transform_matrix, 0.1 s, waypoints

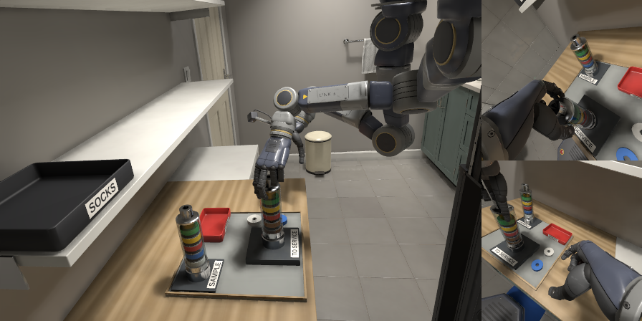R 374 -267 180, -9 41 -91, 98 21 0, 44, tips 15 7 125, 16 87 126, 6 44 74, -10 40 66, -21 39 60. L 424 -28 211, 0 -1 -100, -40 -91 1, 64, tips 15 -7 124, 24 -86 125, 6 -86 125, -10 -41 65, -21 -39 60. Base. Camera 346 735 632, 18 -90 -40, -98 -15 -10
right matrix: -0.190 0.978 -0.088 0.374 0.887 0.210 0.412 -0.267 0.421 0.000 -0.907 0.180; gripper: 0.044; thumb: 0.015 0.007 0.125; index: 0.016 0.087 0.126; middle: 0.006 0.044 0.074; ring: -0.010 0.040 0.066; little: -0.021 0.039 0.060
left matrix: 0.915 -0.404 -0.003 0.424 -0.404 -0.915 -0.012 -0.028 0.002 0.012 -1.000 0.211; gripper: 0.064; thumb: 0.015 -0.007 0.124; index: 0.024 -0.086 0.125; middle: 0.006 -0.086 0.125; ring: -0.010 -0.041 0.065; little: -0.021 -0.039 0.060
base: 0.000 0.000 0.000

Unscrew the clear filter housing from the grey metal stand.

right matrix: -0.190 0.978 -0.088 0.375 0.887 0.210 0.411 -0.267 0.420 0.000 -0.907 0.180; middle: 0.007 0.044 0.074; ring: -0.010 0.040 0.065; little: -0.021 0.039 0.059
left matrix: 0.481 -0.877 -0.005 0.424 -0.877 -0.481 -0.005 -0.028 0.002 0.007 -1.000 0.211; gripper: 0.063; index: 0.024 -0.087 0.125; ring: -0.010 -0.040 0.065; little: -0.021 -0.039 0.059
